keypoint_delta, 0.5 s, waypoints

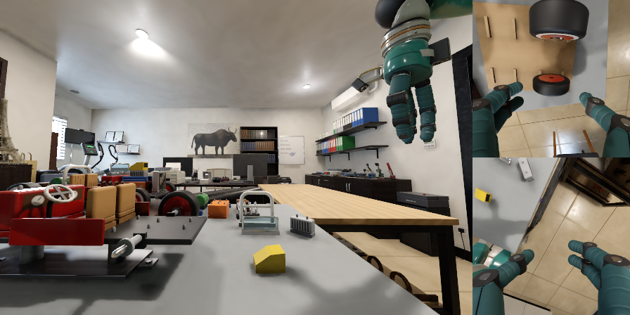R 297 -62 264, 0 100 0, 87 0 49, 48, tips 0 -33 145, 12 32 147, -12 32 147. L -664 63 239, 0 100 -1, -23 -1 -97, 80, tips 0 49 146, 12 -48 147, -12 -48 147. Base. Camera 154, 0 -7 100, 100 0 0

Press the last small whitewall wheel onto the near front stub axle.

R500500500t500500500i500500500m500500500 L500545501499500496502501504t500501500i500500500m500500500
